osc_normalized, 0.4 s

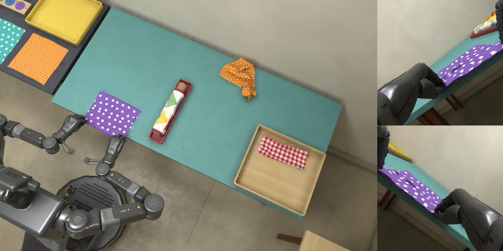R 489 -123 27, 57 9 -82, 81 12 57, 0, tips 15 39 126, 22 51 126, 4 48 126, -13 47 122, -27 49 109. L 491 92 27, 57 -7 -82, -82 10 -57, 0, tips 15 -40 125, 21 -51 126, 5 -49 126, -13 -47 121, -27 -48 109. Base. Camera 291 -616 1626, 25 11 -96, 43 -90 1

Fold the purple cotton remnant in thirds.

[-0.130, 0.002, 0.078, -0.039, 0.264, 0.000, 1.00, 0.000, 0.000, 0.000, 0.000, 0.000, 0.000, 0.000, 0.000, 0.000, 0.000, 0.000, 0.000, 0.000, 0.000, 0.000, -0.140, -0.004, 0.080, 0.038, 0.266, 0.001, 1.00, 0.000, 0.000, 0.000, 0.000, 0.000, 0.000, 0.000, 0.000, 0.000, 0.000, 0.000, 0.000, 0.000, 0.000, 0.000, 0.000, 0.000, 0.000]
